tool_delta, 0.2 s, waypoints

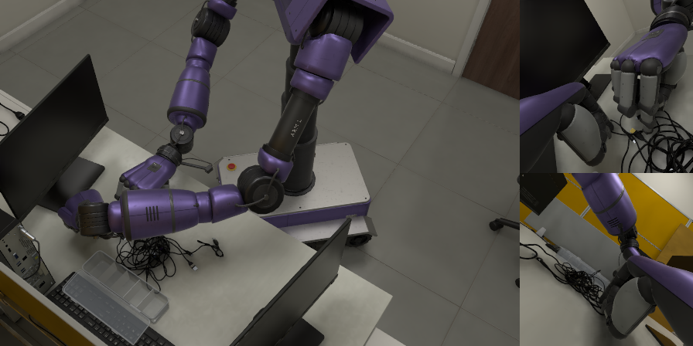R -377 1526 997, -34 74 -58, -37 -67 -64, 0, tips 37 77 140, 30 85 218, 10 77 130, -17 70 116, -39 68 105. L -490 1522 982, -2 100 5, 56 5 -83, 0, tips 37 -77 141, 30 -84 218, 11 -76 130, -17 -70 116, -39 -67 104. Camera 2286, 1 78 63, 100 -2 0

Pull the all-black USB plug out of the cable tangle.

R499499502500500500500t500500500i499498500m500500501r500500500l500500500 L495487502500499500500t501499500i499495502m500500500r500500500l500500500
